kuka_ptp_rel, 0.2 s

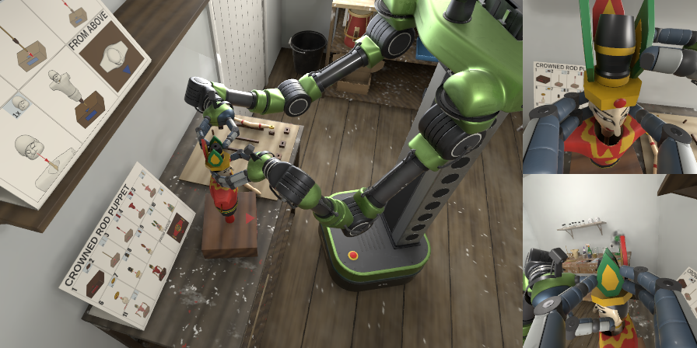R joints -11 59 59 102 -108 31, 689 140 1168, 12 99 2, 99 -12 -3, 30, tips 0 -25 145, 12 21 146, -12 23 147. L joints 12 31 118 68 -95 71, 683 172 1099, 89 -32 -32, -35 -94 -3, 42, tips 0 31 145, 12 -31 147, -12 -26 146. Torso joints 457. Base. Camera 633 793 1877, -6 -60 -80, -99 14 -4

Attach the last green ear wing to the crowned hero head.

R: GRIP(16.3)
R: SET_thumb({thumb_x 0.0, thumb_y -13.8, thumb_z 4.1})
R: SET_index({index_x 0.0, index_y 7.4, index_z 2.6})
R: SET_middle({middle_x 0.0, middle_y 11.6, middle_z 3.8})
L: GRIP(27.7)
